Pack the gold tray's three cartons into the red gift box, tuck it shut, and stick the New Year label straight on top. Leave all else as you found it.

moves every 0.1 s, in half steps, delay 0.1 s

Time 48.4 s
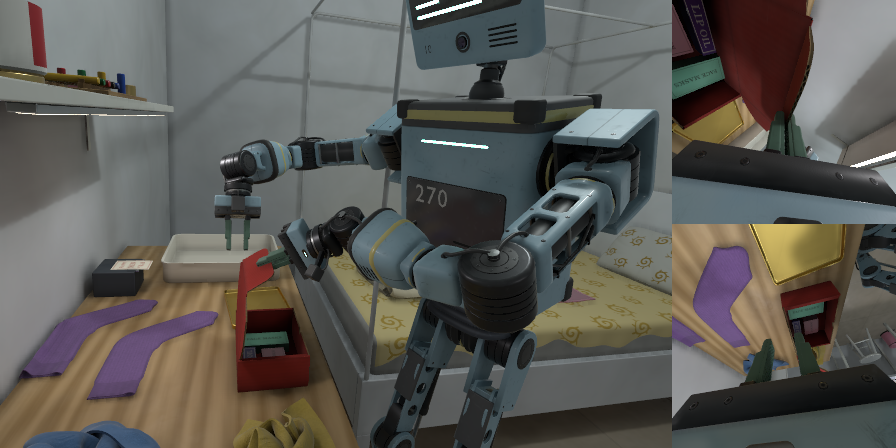C514 R447580490511589456597500524030e480525581 L466575455417550525446417487002e559548380

hold
hold
L500502500500500500522
hold
hold
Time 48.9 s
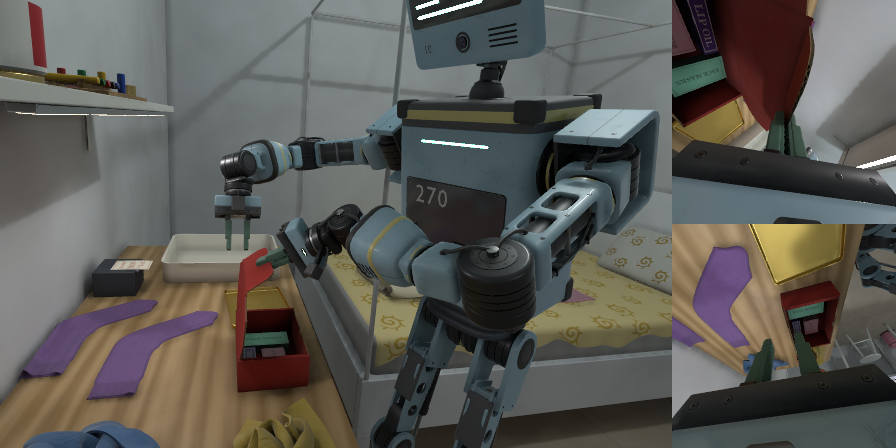C514 R447580490511589456597500524030e480525581 L466575455417550525446417487018e559548380

hold
L510494498e500490492
L527482492
L541474483502500498506
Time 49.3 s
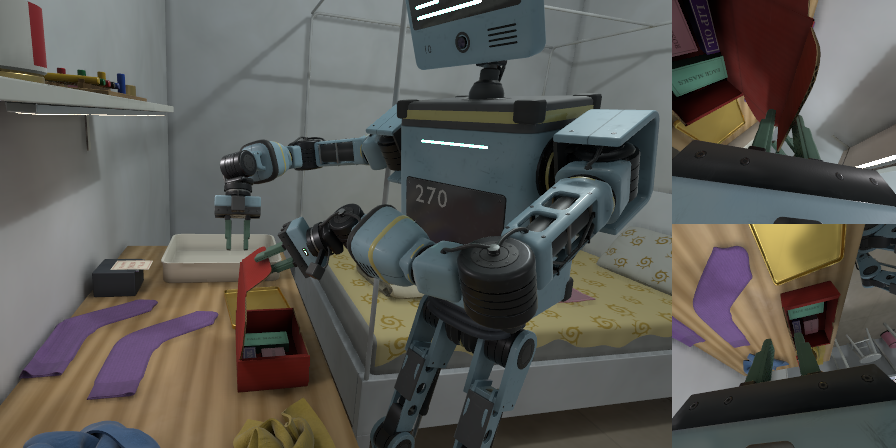C514 R447580490511589456597500524030e480525581 L469574454417550525446417487024e560546378

L547474473503500493500
L541480454504502481500
L525492429509502465500
L515500409512500454500e528434449
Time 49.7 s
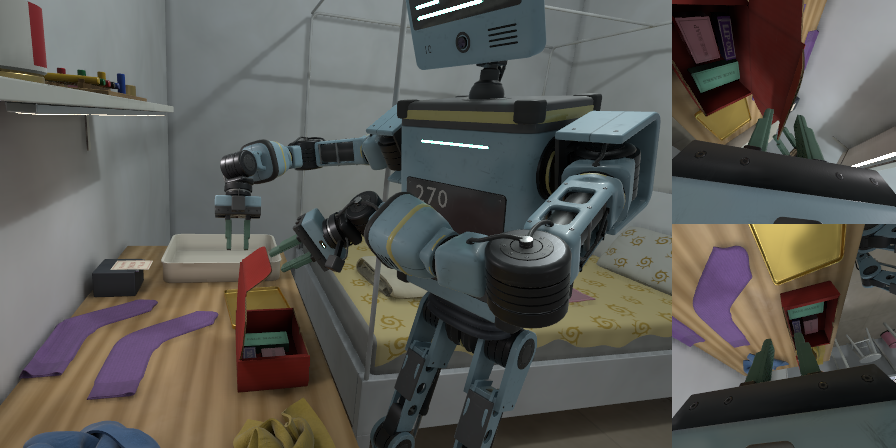C514 R447580490511589456597500524030e480525581 L478569444425560527435426484030e565538368

L513502401513500448500e528452459
L508504408513500448500e517462474
L500512416513500448500
L485518432514500450500
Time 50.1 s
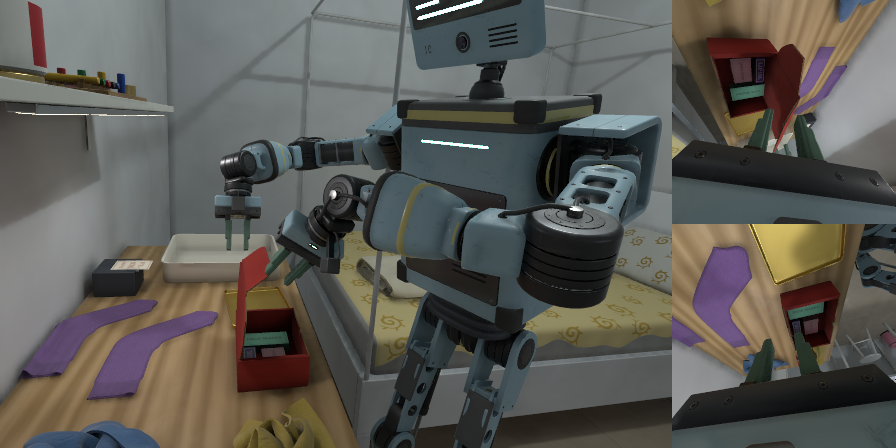C514 R447580490511589456597500524030e480525581 L479571424452581534412457478030e569529362

L469526454513502456500
L460532468510502461500
L459534474509500465500
L461530480508500472500
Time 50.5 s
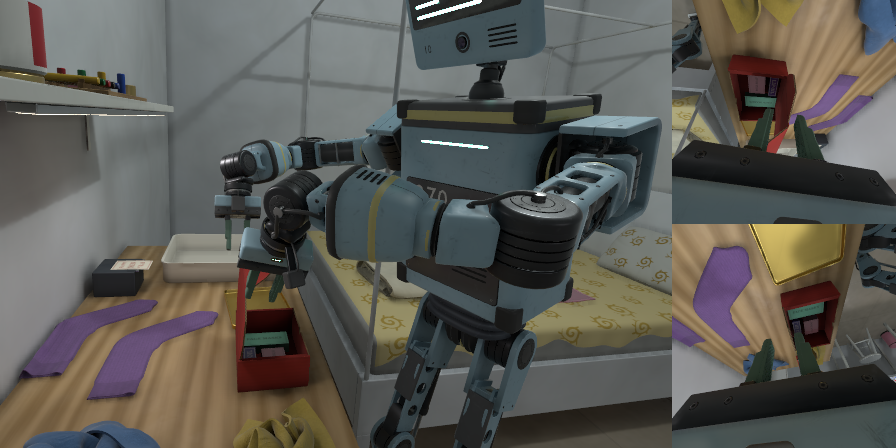C514 R447580490511589456597500524030e480525581 L471577416478588542404487477030e558529372

L477520489504500483500
L490508494
L499502496
hold
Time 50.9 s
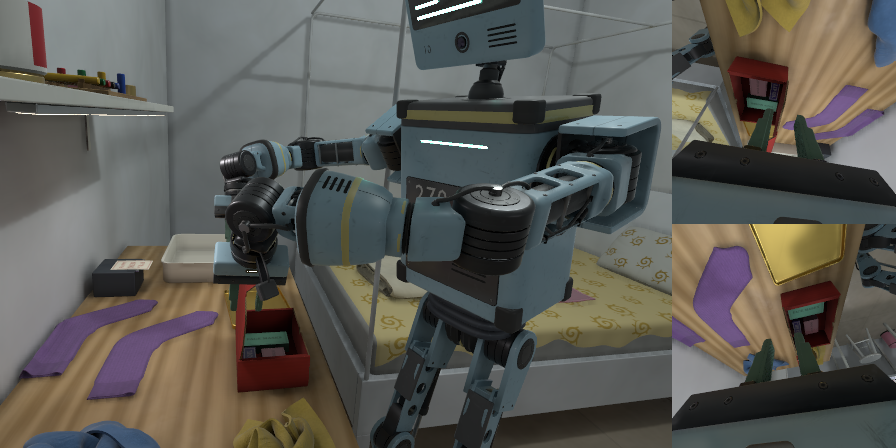C514 R447580490511589456597500524030e480525581 L468579414485589544403495477030e553529378

hold
R508512492497498507500 L497516507498498500500
R521526483495496513500 L497534513498498502500
R520536479496498511500 L496540517499498504500
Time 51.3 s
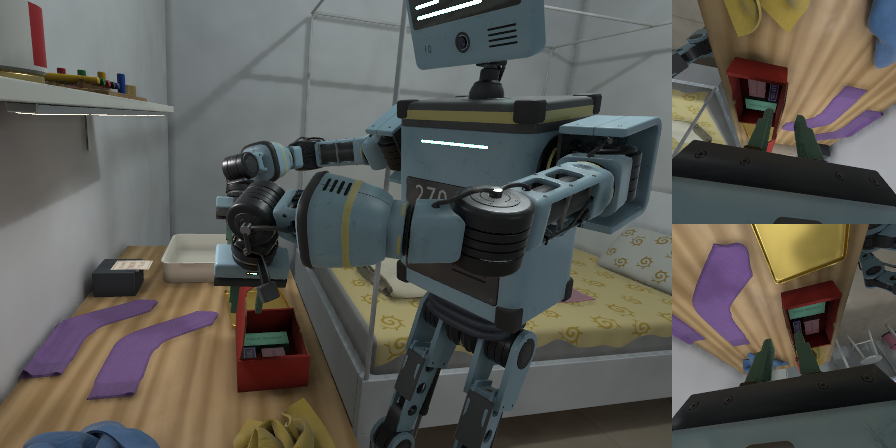C514 R449583488507589455596505526030e481526582 L468583416484589543403494476030e553531379

R509538477499500506500 L495536515
R504538479 L493532514
R500536484 L493530514
R500522490 L496520511
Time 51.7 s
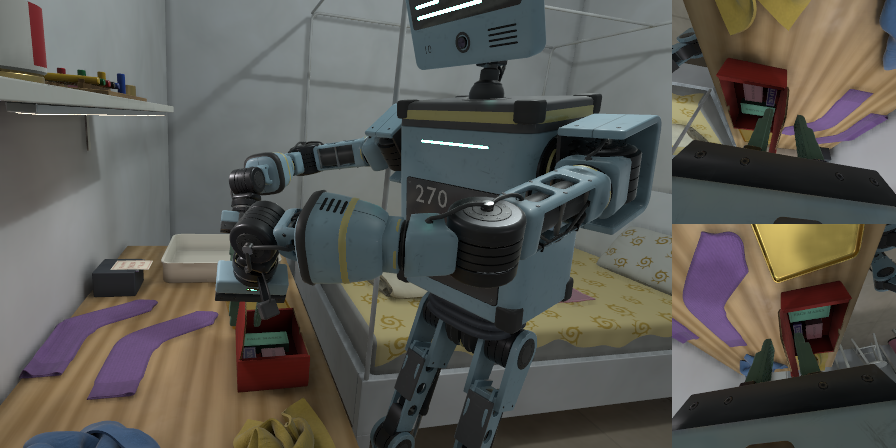C514 R451591484505589454596508526030e480530579 L467590419482589542403493476030e552535381

hold
R502500500
R502500500500500500493 L500500498500500500493
hold
